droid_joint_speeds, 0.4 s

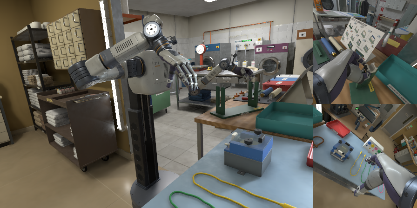R joints 89 72 -63 114 -104 86 -140, 517 -339 325, 0 0 -100, 100 0 0, 96, tips 15 -12 123, 21 106 124, 4 106 125, -13 107 122, -28 104 102. L joints -4 42 37 117 39 -72 69, 506 534 218, 67 -33 -67, -46 -89 -3, 9, tips 16 -30 124, 15 -65 125, 6 -45 62, -10 -43 56, -22 -42 51. Torso joints 731. Base. Camera 926 -906 444, -67 70 -26, 73 67 -8

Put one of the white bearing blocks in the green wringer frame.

[0.00, 0.00, 0.00, 0.00, 0.00, 0.00, 0.00, 0.00, 0.000, 0.000, 0.000, 0.000, 0.000, 0.000, 0.000, 0.000, 0.000, 0.000, 0.000, 0.000, 0.000, 0.000, 0.000, -0.12, -0.20, -0.04, -0.07, -0.11, 0.26, -0.12, 1.00, 0.000, 0.000, 0.000, 0.000, 0.000, 0.000, 0.000, 0.000, 0.000, 0.000, 0.000, 0.000, 0.000, 0.000, 0.000, 0.000, 0.000, 0.000, 0.000]
